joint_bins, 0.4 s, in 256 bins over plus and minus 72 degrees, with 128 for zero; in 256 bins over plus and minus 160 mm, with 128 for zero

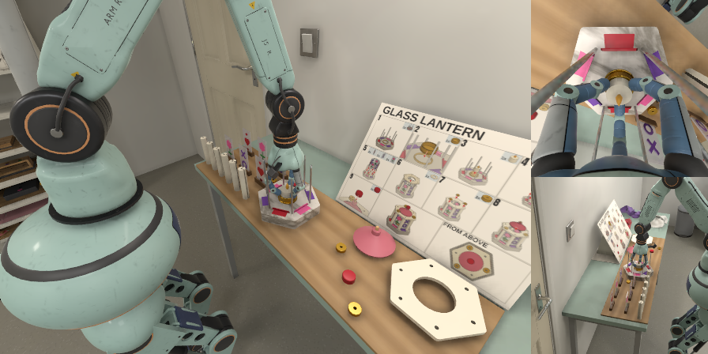R joints 14 32 123 6 18 -111, 371 -101 72, 0 0 -100, -2 100 0, 33, tips 0 -24 146, 21 12 146, -23 13 146. Torso joints 285. Base. Camera 28 -536 513, 44 69 -58, 81 -58 -7

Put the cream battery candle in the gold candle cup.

128 128 128 128 128 128 78 128 121 129 134 131 129 122 132 129 128 128 128 128
